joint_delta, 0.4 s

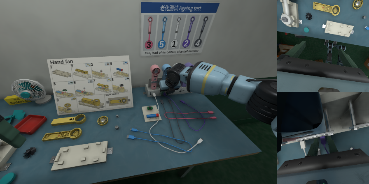R joints 121 29 -99 66 79 -63 38, 727 -232 36, 40 1 -92, 4 -100 0, 30. L joints 151 69 -88 129 117 -106 64, 357 300 235, 0 0 -100, 0 -100 0, 110. Torso joints 342. Base. Camera 222 -8 455, 78 -8 -61, -10 -99 0

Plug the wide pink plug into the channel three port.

R516514502534494480532500 L500500500501500500500500 B500500500
